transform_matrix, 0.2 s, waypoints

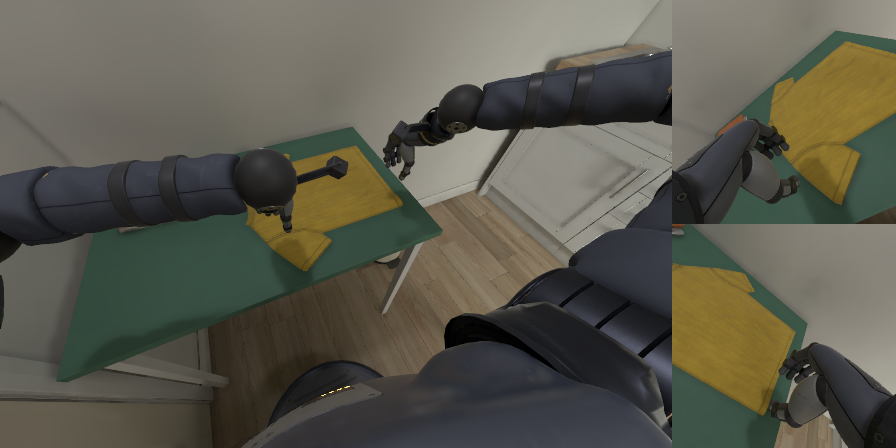R 498 -360 142, 0 0 -100, 100 0 0, 40, tips 15 20 124, 21 74 125, 4 74 125, -12 75 122, -28 77 110. L 453 -53 144, 0 0 -100, -100 0 0, 39, tips 15 -20 124, 21 -74 125, 4 -74 125, -12 -75 122, -27 -77 109. Base. Head -23 52. Camera 119 -30 530, 56 -24 -79, -40 -92 0
right matrix: 0.000 1.000 -0.003 0.498 1.000 0.000 0.000 -0.360 0.000 -0.003 -1.000 0.142; gripper: 0.040; thumb: 0.015 0.020 0.124; index: 0.021 0.074 0.125; middle: 0.004 0.074 0.125; ring: -0.012 0.075 0.122; little: -0.028 0.077 0.110
left matrix: 0.000 -1.000 -0.001 0.453 -1.000 0.000 0.001 -0.053 -0.001 0.001 -1.000 0.144; gripper: 0.039; thumb: 0.015 -0.020 0.124; index: 0.021 -0.074 0.125; middle: 0.004 -0.074 0.125; ring: -0.012 -0.075 0.122; little: -0.027 -0.077 0.109
base: 0.000 0.000 0.000
head: -0.407 0.911

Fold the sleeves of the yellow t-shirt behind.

right matrix: 0.000 1.000 0.000 0.502 1.000 0.000 0.000 -0.361 0.000 0.000 -1.000 0.115; thumb: 0.015 0.019 0.124; middle: 0.004 0.075 0.126; ring: -0.012 0.076 0.122
left matrix: 0.000 -1.000 0.000 0.446 -1.000 0.000 0.000 -0.063 0.000 0.000 -1.000 0.118; gripper: 0.040; thumb: 0.015 -0.019 0.124; middle: 0.004 -0.075 0.126; little: -0.027 -0.077 0.110
